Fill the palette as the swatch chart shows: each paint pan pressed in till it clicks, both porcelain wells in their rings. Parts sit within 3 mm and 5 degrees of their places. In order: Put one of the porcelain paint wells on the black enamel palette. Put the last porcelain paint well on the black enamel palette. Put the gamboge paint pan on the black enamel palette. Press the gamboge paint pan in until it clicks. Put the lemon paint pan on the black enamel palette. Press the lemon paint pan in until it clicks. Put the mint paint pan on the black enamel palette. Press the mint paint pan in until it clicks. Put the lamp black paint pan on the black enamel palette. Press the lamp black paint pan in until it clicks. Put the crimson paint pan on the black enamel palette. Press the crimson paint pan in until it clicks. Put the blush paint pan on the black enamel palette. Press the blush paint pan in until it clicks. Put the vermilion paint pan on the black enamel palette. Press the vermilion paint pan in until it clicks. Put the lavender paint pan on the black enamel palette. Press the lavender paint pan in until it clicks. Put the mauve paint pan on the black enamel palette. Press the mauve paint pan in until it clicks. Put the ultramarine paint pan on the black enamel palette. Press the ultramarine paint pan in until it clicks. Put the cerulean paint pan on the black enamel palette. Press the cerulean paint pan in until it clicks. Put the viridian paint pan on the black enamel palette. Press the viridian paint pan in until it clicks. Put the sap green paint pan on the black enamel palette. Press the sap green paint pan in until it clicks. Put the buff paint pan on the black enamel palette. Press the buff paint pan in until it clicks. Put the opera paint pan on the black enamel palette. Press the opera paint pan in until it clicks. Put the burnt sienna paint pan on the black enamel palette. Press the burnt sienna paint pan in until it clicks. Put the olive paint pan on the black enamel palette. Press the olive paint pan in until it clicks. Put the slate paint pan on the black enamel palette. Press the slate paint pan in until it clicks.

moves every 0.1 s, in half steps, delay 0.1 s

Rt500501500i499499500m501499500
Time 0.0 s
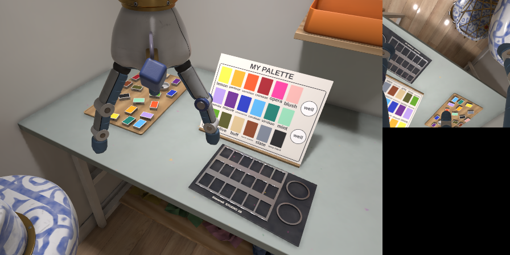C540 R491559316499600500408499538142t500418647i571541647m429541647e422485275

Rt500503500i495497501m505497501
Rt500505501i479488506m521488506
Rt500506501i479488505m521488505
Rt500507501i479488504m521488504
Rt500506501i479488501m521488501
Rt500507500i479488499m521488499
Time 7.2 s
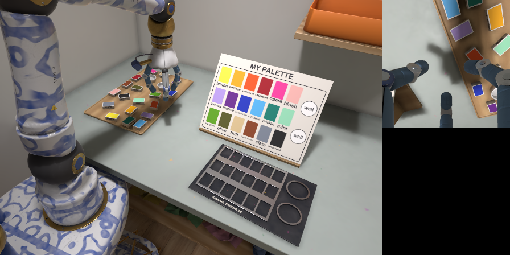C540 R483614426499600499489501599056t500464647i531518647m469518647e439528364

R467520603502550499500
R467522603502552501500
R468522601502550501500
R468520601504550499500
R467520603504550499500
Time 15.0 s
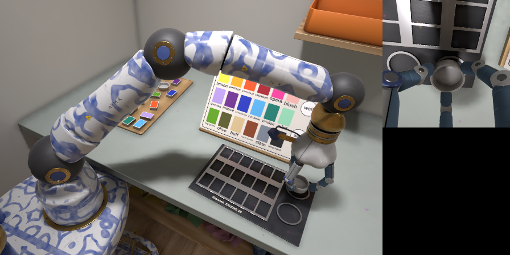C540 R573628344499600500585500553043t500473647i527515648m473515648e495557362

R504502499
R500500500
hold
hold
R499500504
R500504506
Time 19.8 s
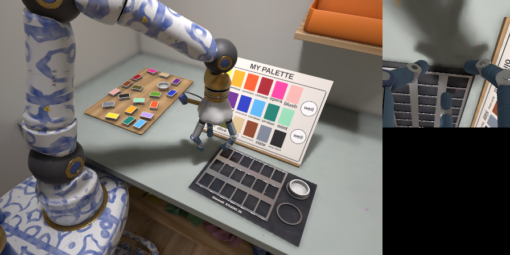C540 R518625380501600499583500556056t500464647i531518647m469518647e445529360

R447500574
R449500574
R449500579502498501500
R453500582
R453500586
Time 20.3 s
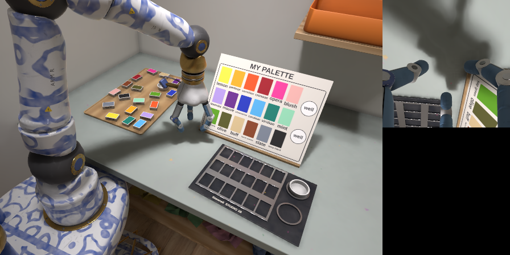C540 R504625400501600500582500557056t500464647i531518647m469518647e441528361

R455500589
R457500589502498501500
R459500594e490512553
R461500597
R462500599502498501500
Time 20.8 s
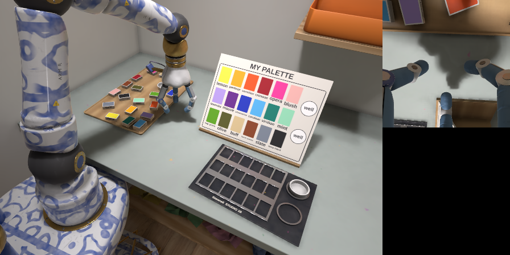C540 R494625421500600499582500558056t500464647i531518647m469518647e440530370

R463500604
R466500609502498501500
R468502607
R474506601502498501500
R477510591
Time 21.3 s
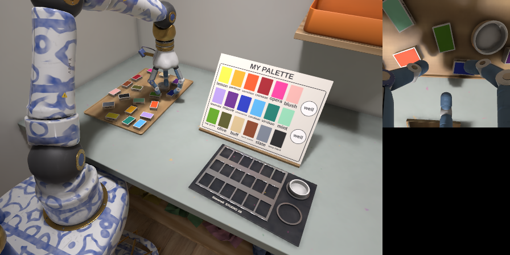C540 R484625451500600499581500559056t500464647i531518647m469518647e438539391

R483514570502498501500
R490514549
R497510524
hold
hold
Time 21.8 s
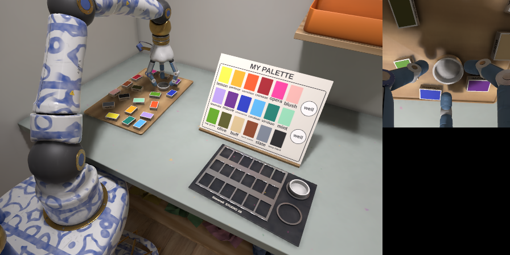C540 R480628465500600499580501560056t500464647i531518647m469518647e438545399

hold
hold
hold
R502504501
R502512501
R502520501
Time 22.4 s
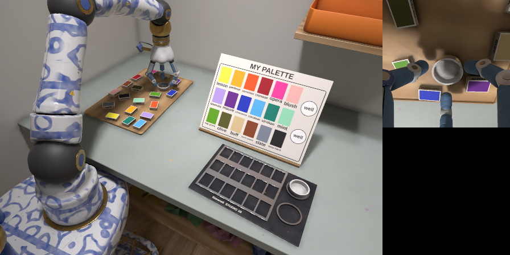C540 R481629465500600500580500560056t500464647i531518647m469518647e439545399

R500524500
R500518500
hold
R500500500
hold
Rt500504501i498499501m502499501
hold
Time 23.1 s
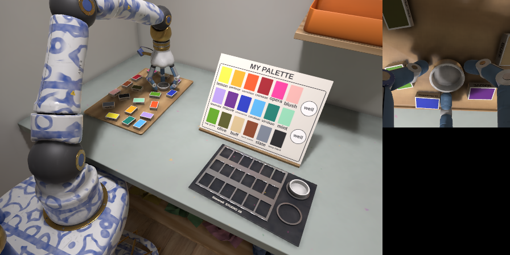C540 R481633465500600500580500560056t500464647i531518647m469518647e439546400

Rt500504500i498499500m502499500
Rt500506499i497498500m503498500
Rt500506499i496498500m504498500
Rm503498500
Ri496498500m504498500
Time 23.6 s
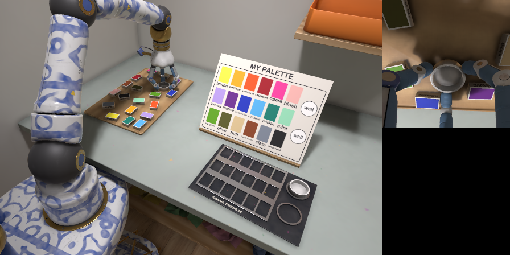C540 R481633465500600500580500560047t500471647i528516647m472516647e439546400

Rt500504499i496497499m504497499
Rt500505499i495497499m505497499
Rt500506499
Rt500507498
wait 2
R500484500
R501470498
R503466484
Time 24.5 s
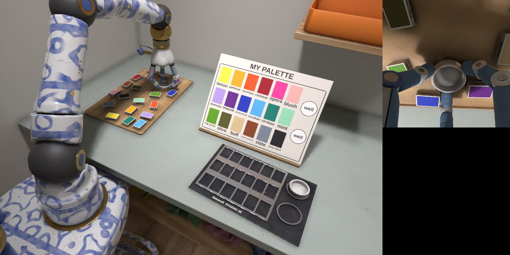C540 R481630465500600500580500560044t500474647i527516648m473517648e439545399

R506474464
R511480441500502500500
R517484422
R522490411
R525496403498502499500
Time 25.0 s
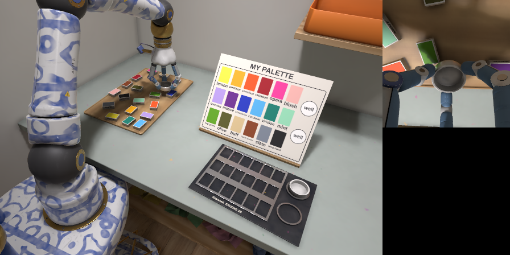C540 R484625451500600501581500559043t500475647i527516648m473516648e438539390

R527498402
R532498401
R535500402498502499500
R537500403
R539500403
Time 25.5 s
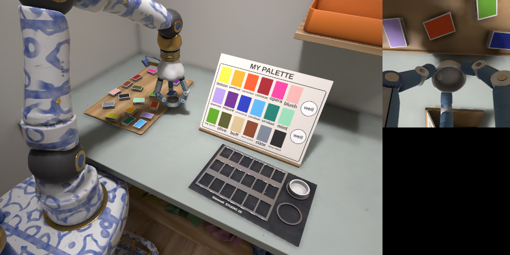C540 R492625423501600501582499558043t500475646i527516648m473516648e440530369

R543498404498502501500
R545498405
R546500407498502499500
R549500406
R553500407498502499500
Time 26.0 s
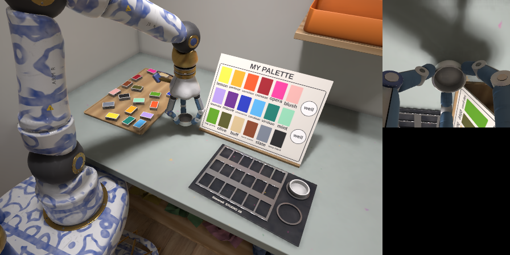C540 R503625401500600501582500557043t500475646i527516648m473516648e441528360

R556498410498502499500
R558500411498502499500
R560500409498502499500
R562500410498502499500
R566498413e535512529
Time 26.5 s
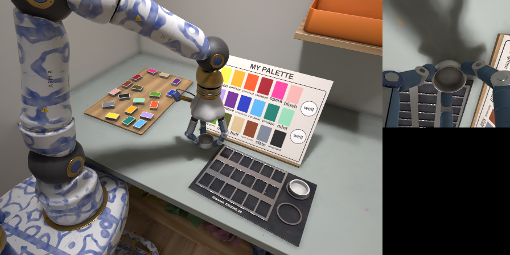C540 R519625375500600501583500556043t500475646i527516648m473516648e447528359

R567498414498502499500
R569500414
R574500413499502498500
R575500416499502498500
R576500418
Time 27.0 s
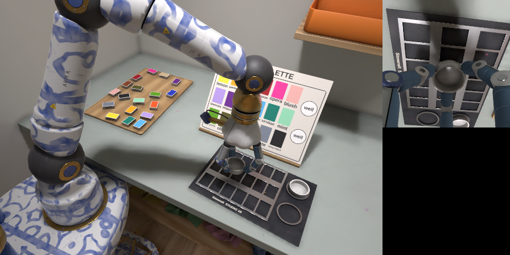C540 R536625354500600500584500554043t500475646i527516648m473516648e459533365

R581500416499502498500
R582502420499502498500
R578506427
R571510438
R554512451499502498500
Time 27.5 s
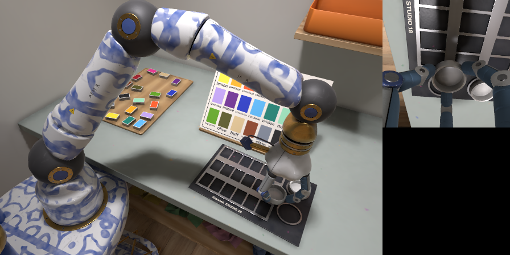C540 R558626332499600500585500553043t500475646i527516648m473516648e484546361

R536514469
R519508487
hold
R500500500
hold
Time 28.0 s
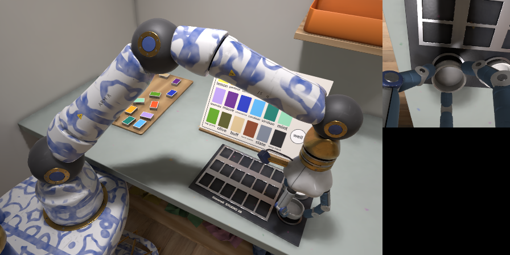C540 R563628328500600500585500553043t500475646i527516648m473516648e489550359

hold
R498506501501500496500
R496514501504500493500
R498516499
R500514500
R500512500e504506507
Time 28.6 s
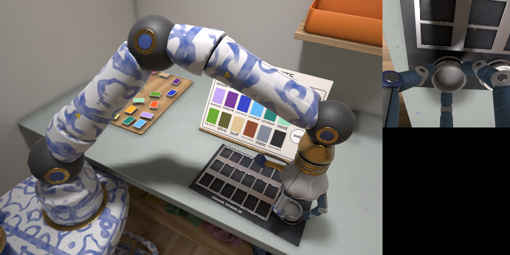C540 R563631328503600502585496553043t500475646i527516648m473516648e488549359

R500508500
R500504500
hold
hold
hold
Rt500497499i503502500m497502500
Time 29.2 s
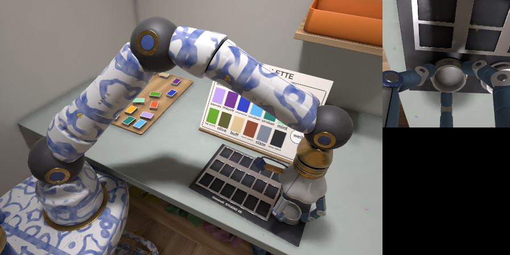C540 R563633328503600502585496553043t500475646i527516648m473516648e489550359

Rt500498499
Rt500498499
R500500500t500496500i503502500m497501500
Rt500494501i502501499m498501499
Rt500494501i502501499m498501499
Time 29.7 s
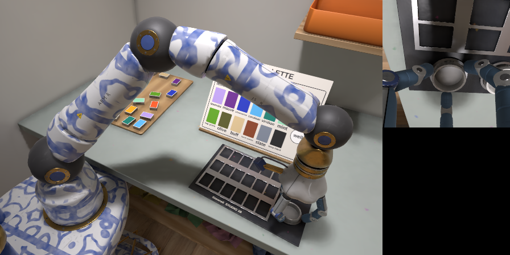C540 R563633328503600502585496553051t500471646i531518648m469518648e489550359

Rt500494501
Rt500495500
hold
Rt500498500
hold
hold
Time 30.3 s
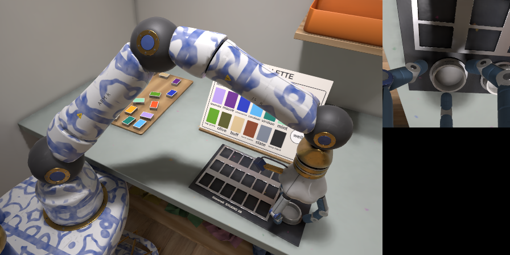C540 R563633328503600502585496553059t500463646i532519647m468519647e489550359

R500484500
R498470501
R486468512
R469478528
R451484546
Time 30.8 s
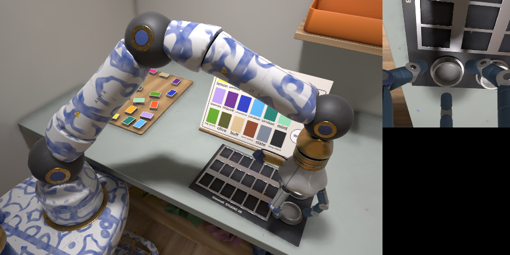C540 R561627329504600501585496553059t500463647i532519647m468519647e486548360

R434488560
R423492571
R416496577
R413498581
R414500579502502501500
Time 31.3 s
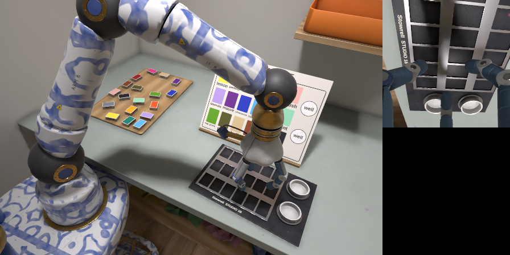C540 R542625347504600501585496553059t500463647i532519647m468519647e467536364

R411500582501512502500
R411500580501522502500
R415500581501528502500
R413500581501532504500
R414500579501534504500
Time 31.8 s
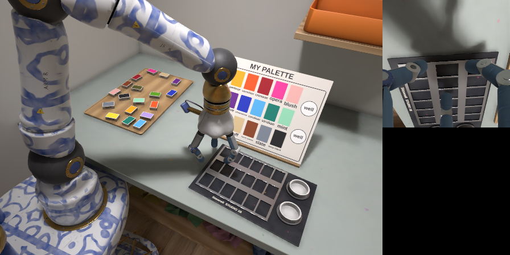C540 R517625370504600500593496535059t500463647i532519647m468519647e443527353

R413500581501534504500
R413498581501532502500
R413498581501532502500
R413498581503532503500
R413500581503532505500
